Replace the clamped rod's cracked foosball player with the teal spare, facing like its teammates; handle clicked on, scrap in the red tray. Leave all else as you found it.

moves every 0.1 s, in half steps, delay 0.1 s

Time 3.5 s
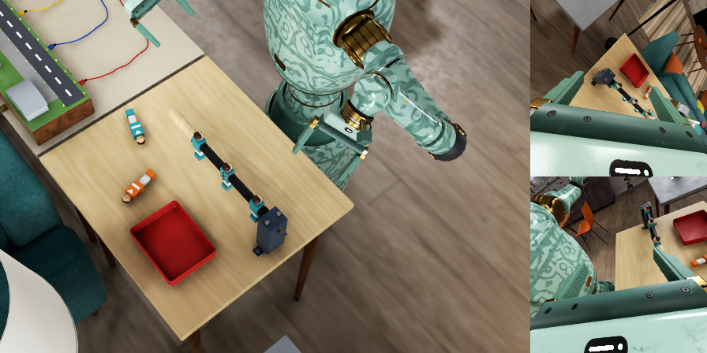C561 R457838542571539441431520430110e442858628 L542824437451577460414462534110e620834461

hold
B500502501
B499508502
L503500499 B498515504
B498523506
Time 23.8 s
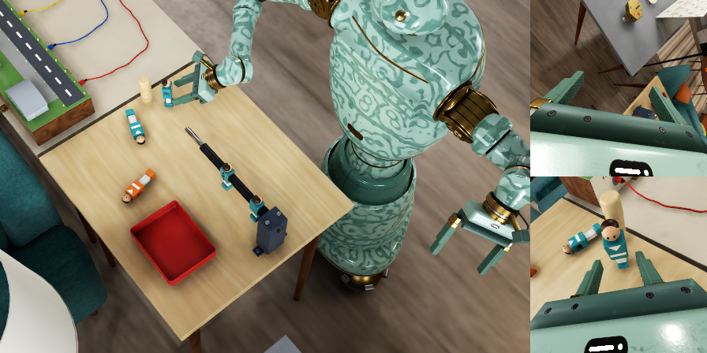C561 R453906543418557503503500600056e510868613 L612824381457577453410462521110e686834415

R555454433475500477495
R554454414468500472500
R553454405463502468496
R550458402458502464500
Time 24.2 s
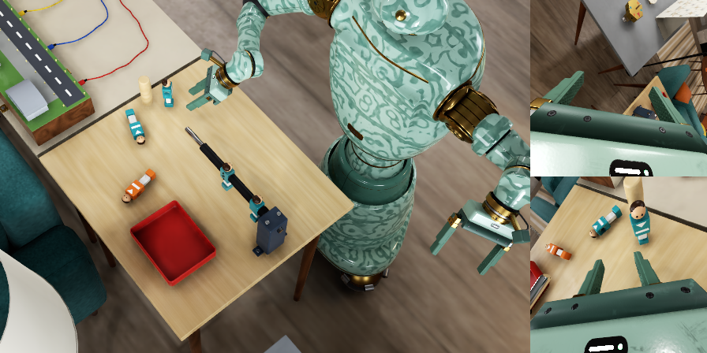C561 R465897528429570491506519598051e511877604 L612824381457577453410462521110e686834415

R547462403455500461500
R545468408454500458500
R540472415454500458500e503520439
R536478422454500460500e512518453
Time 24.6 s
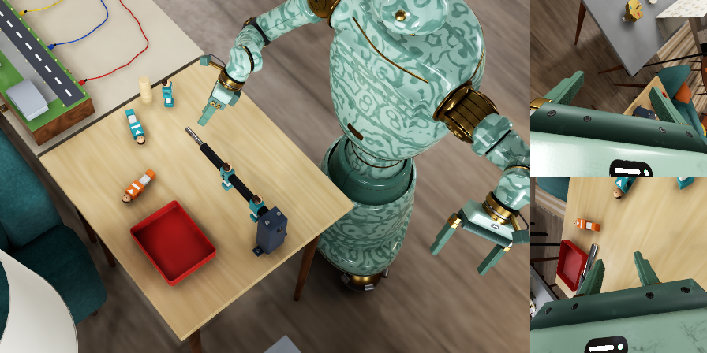C561 R475889508452581467517546587051e511887585 L612824381457577453410462521110e686834415

R531482428454502460500e519520464
R524488434454502460500e527524470
R518492438454500460500e536528474
R513498447454500460500e546530477
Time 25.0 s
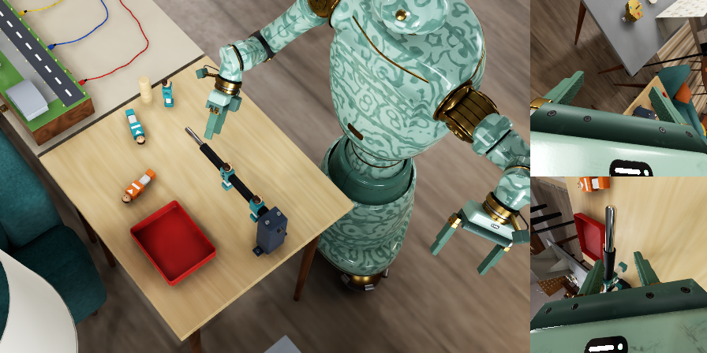C561 R482886491478574436538566565051e517893575 L612824381457577453410462521110e686834415

R509502456457502463500e549528479
R506502470468502472500e539520483
R502502484479502483500
R500502494490500492500
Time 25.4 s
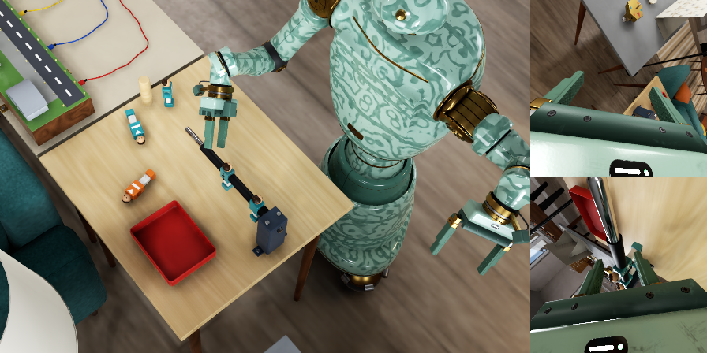C561 R483886484491561421553570548051e523896571 L612824381457577453410462521110e686833415

hold
R500498500500500500500
hold
R500500500
R500506494
R499514487500500500496
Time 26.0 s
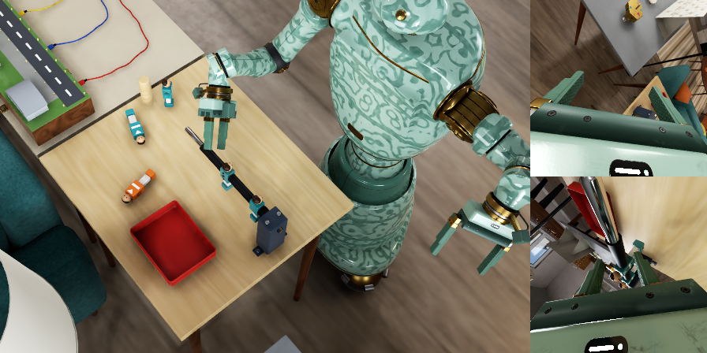C561 R483887484493559419554570546051e525897571 L612824381457577453410462521110e686833415

R497520475
R497526469
R498522471
R499516480
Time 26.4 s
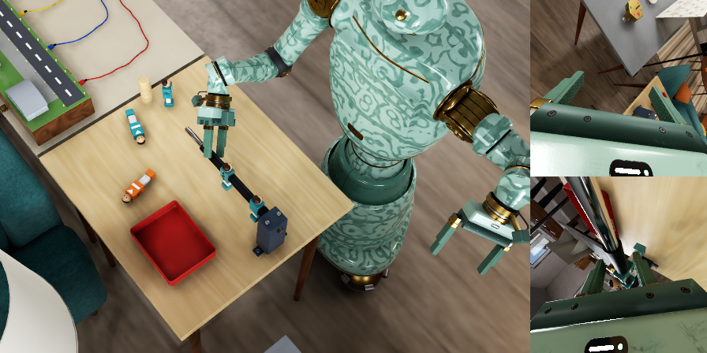C561 R482891479493559419554570546047e527898567 L612824381457577453410462521110e686833415

R500506489
R501500498500502500497
hold
R499500502500500500460
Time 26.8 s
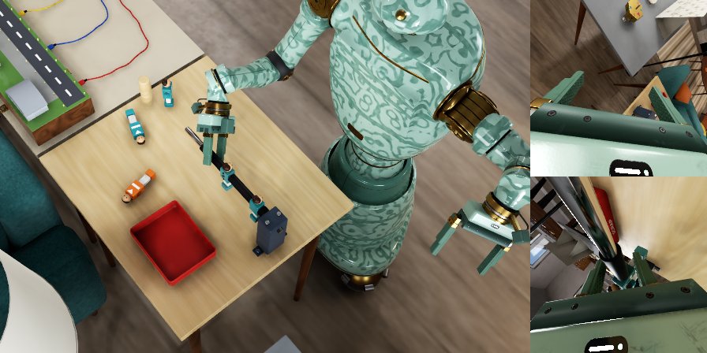C561 R482893476492559419554570546043e528898565 L612824381457577453410462521110e686833415

R500500500500500500460
R502502501500500500477
hold
hold
hold
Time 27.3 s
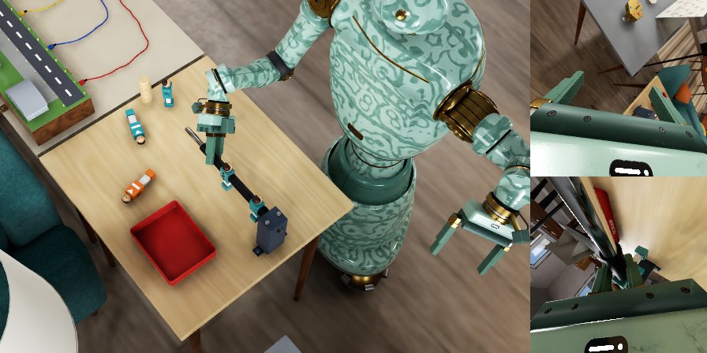C561 R482893476492558419554570546023e528898565 L612824381457577453410462521110e686833415

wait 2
R492500510e499500502
R482500523e494498510
R466500542e485494526
R454500557e478490539
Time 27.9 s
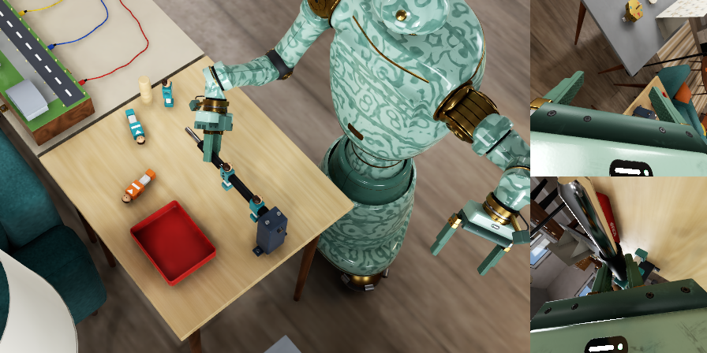C561 R479893479492559419554570546023e527898566 L612824381457577453410462521110e686834415

R447500567e476486544
R445500568e476484544
R441500571e477484542
R444500570e478482539
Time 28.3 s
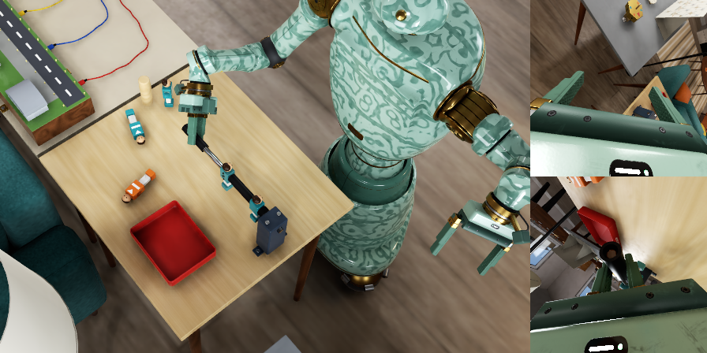C561 R468893493492559419554570546023e522896575 L612824381457577453410462521110e686833415

R445500568e480482535
R449500564e481482531
R457500554e483484526
R464500548501500503500e487486523
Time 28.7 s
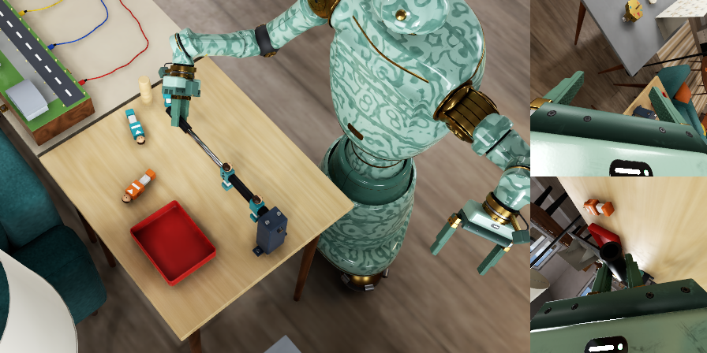C561 R457893507492559419555570546023e518892582 L612824381457577453410462521110e686833415

R476504544511500511500e493490523
R489512543524500520500e500492526
R501518541537500532500e509496527
R508520540543498537500e515500527
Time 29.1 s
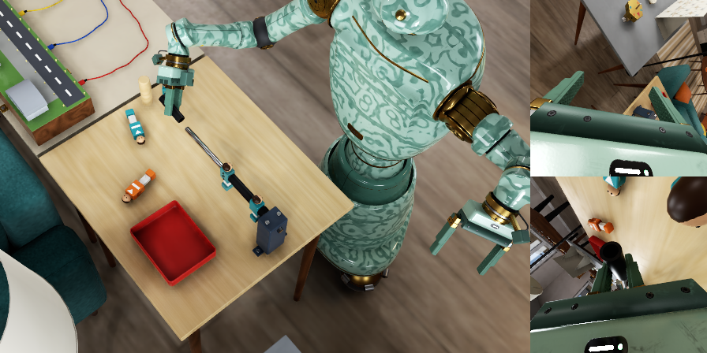C561 R452895517486567427547570555023e516889588 L612824381457577453410462521110e686833415

R512520541543498537500e518502524
R510518540543498539500e521502523
R510518540545498539500e522504522
R510516540545500537500e522504520
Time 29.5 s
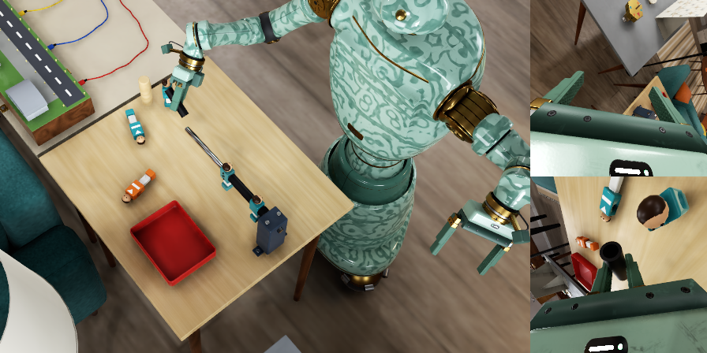C561 R454899525465580451527559577023e520890593 L612824381457577453410462521110e686833415

R512516541545500537500e527504519
R512514539545498539500e529504520
R510514540545498539500e530502523
R510512540545500539500
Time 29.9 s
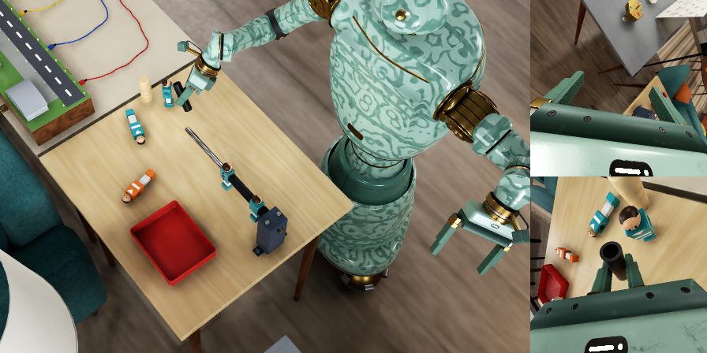C561 R457902534442579478512535593023e526890598 L612824381457577453410462521110e686833415

R510512540545500537500
R510514539543500537500
R509524532533500530500
R506536522523500522500
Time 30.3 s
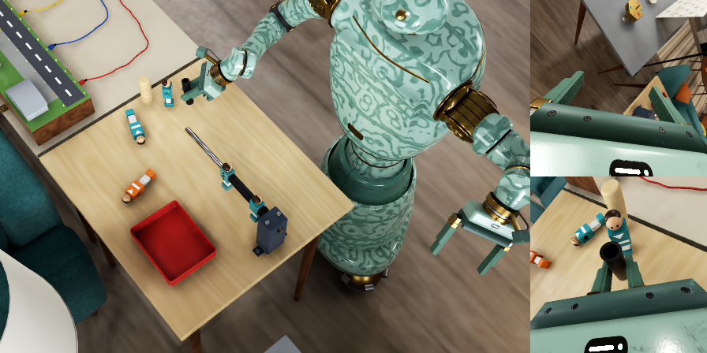C561 R459905542423563500505506600023e531889604 L612824381457577453410462521110e686833415

R504538512513498512500
R501532503
R500526500
R500518500
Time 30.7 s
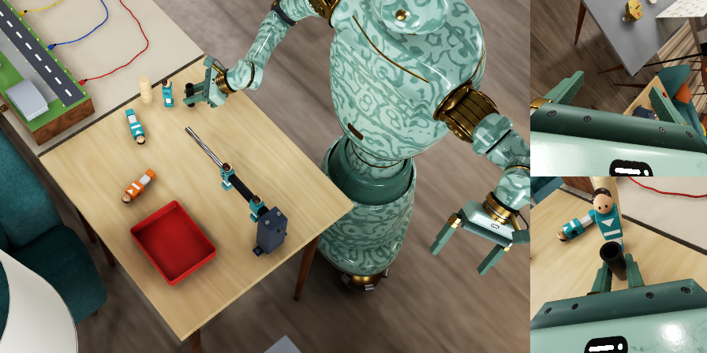C561 R460913544418557504504498600023e533888608 L612824381457577453410462521110e686833415

hold
R502504501
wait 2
R500502500501500498523
R502500501501500498525
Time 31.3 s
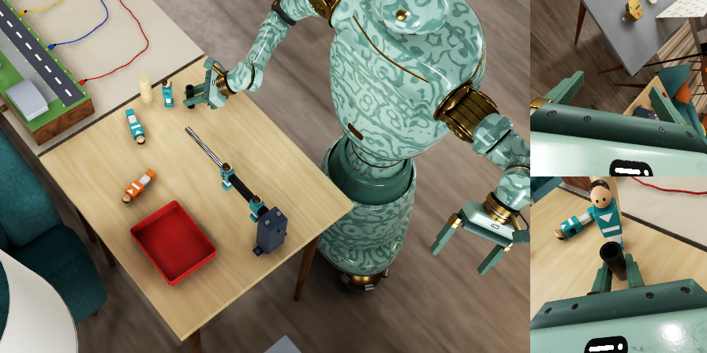C561 R460914544418557504504498600023e533887608 L612824381457577453410462521110e686833415

R511490500
R524480499
R539470494
R552464482500496500504
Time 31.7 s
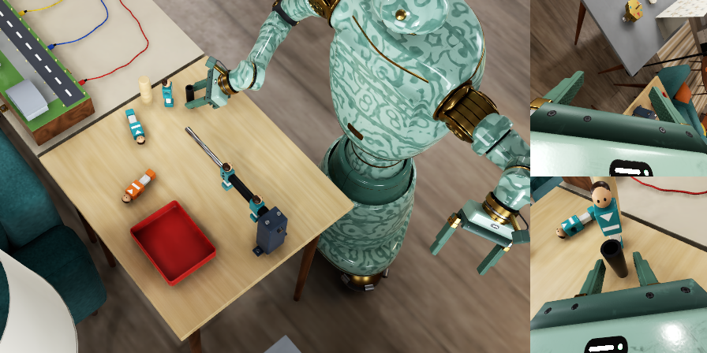C561 R462912544418557504504498600048e534888608 L612824381457577453410462521110e686833415

R553466452500486500500
R548468422500478500500
R543472403500472500500
R542474396500468500504
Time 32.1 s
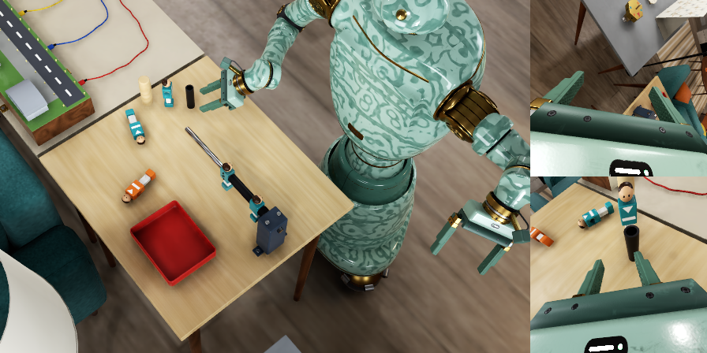C561 R473905535418558497495498600052e537892603 L612824381457577453410462521110e686833415

R542476394500466500500
R543476392498466499500
R543476392498466499500
R545476393500466500500
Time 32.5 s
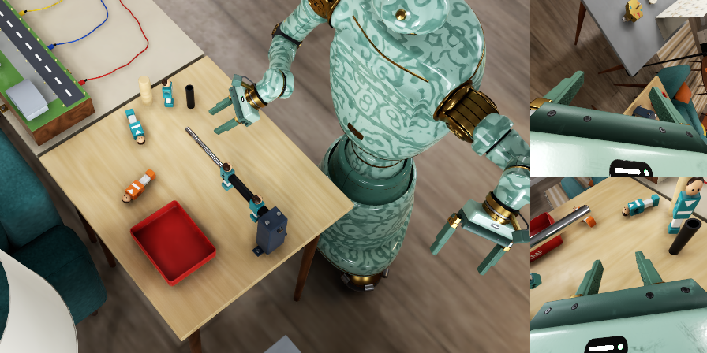C561 R482900512421558478472498596056e534897589 L612824381457577453410462521110e686833415

R544476395500468500500
R544474395498468499500
R542476400498468499500
R539480412500470500500
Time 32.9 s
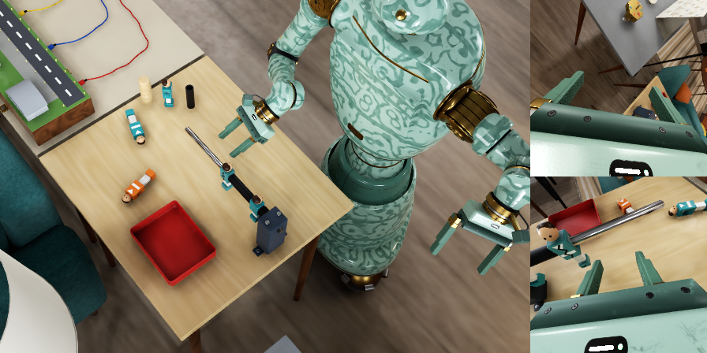C561 R491894489429558460450498587056e530899573 L612824381457577453410462521110e686833415

R528486436500478500500
R516492461498488499500
R509496482498494499500
hold
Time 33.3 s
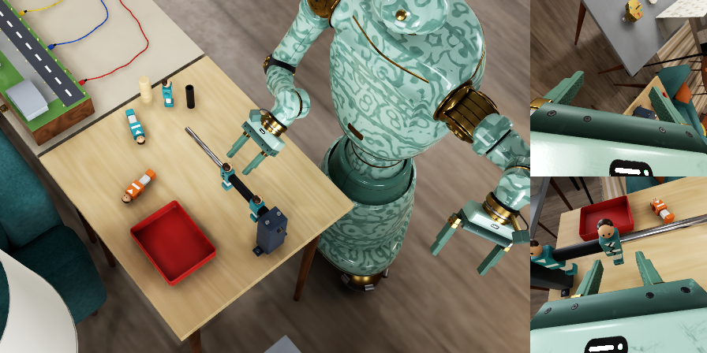C561 R498891474436558449437499578056e528898563 L612824381457577453410462521110e686833415

R500500500
hold
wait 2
R493504497
R487510490500500500496
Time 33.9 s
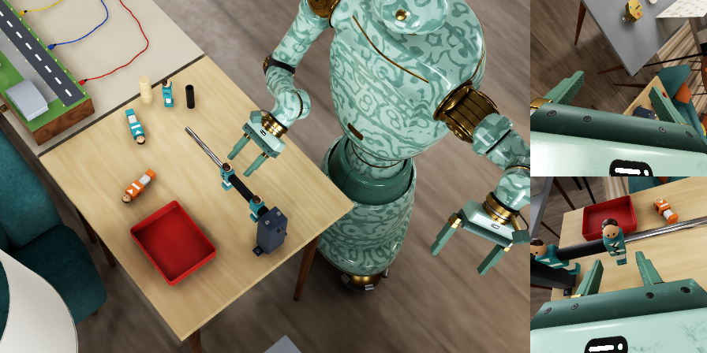C561 R498891474437558449436499577056e528898562 L612824381457577453410462521110e686833415

R479518483
R474524479
R478520480
R486514488
